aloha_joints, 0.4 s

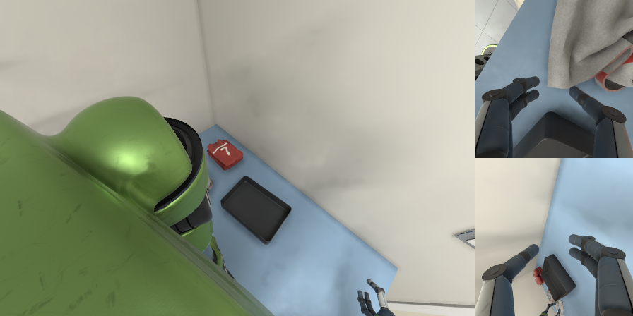R joints 42 -18 95 -82 79 -104, 447 -259 1012, 67 47 -58, -47 -33 -82, 46, tips 0 -32 145, 12 31 147, -12 31 147. L joints 69 -17 98 26 -49 137, 229 505 882, 0 0 -100, 79 62 0, 45, tips 0 32 145, 12 -30 146, -12 -30 146. Torso joints 824. Base. Head 48 52. Camera 82 56 1823, 41 46 -79, 74 -67 0
[1.204, -0.298, 1.713, 0.460, -0.847, 2.395, 0.36, 0.000, 0.032, 0.145, 0.012, -0.030, 0.146, -0.012, -0.030, 0.146, 0.739, -0.306, 1.650, -1.437, 1.378, -1.823, 0.36, 0.000, -0.032, 0.145, 0.012, 0.031, 0.147, -0.012, 0.031, 0.147, 0.824, 0.000, 0.000, 0.000, 0.837, 0.907]

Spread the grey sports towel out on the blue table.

[1.212, -0.265, 1.573, 0.514, -0.754, 2.314, 0.36, 0.000, 0.032, 0.145, 0.012, -0.031, 0.146, -0.012, -0.031, 0.146, 0.739, -0.305, 1.650, -1.437, 1.378, -1.823, 0.36, 0.000, -0.032, 0.145, 0.012, 0.031, 0.147, -0.012, 0.032, 0.147, 0.824, 0.000, 0.000, 0.000, 0.835, 0.908]
